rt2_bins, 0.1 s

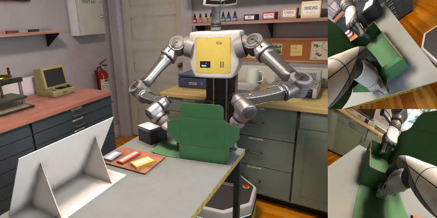R 586 -18 29, -4 29 -96, 27 92 27, 0, tips 19 45 122, 19 61 124, 7 49 68, -11 46 60. L 592 202 34, 1 14 -99, -5 99 14, 3, tips 17 -33 121, 21 -54 117, 7 -52 68, -11 -47 59. Base. Camera 1818 475 637, -86 -42 -30, -42 91 -5

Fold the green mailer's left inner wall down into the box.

0 128 128 128 128 128 128 255 128 128 128 128 128 128 128 128 128 128 128 128 128 128 128 128 128 128 255 128 128 128 127 127 129 128 128 128 128 128 128 128 128 128
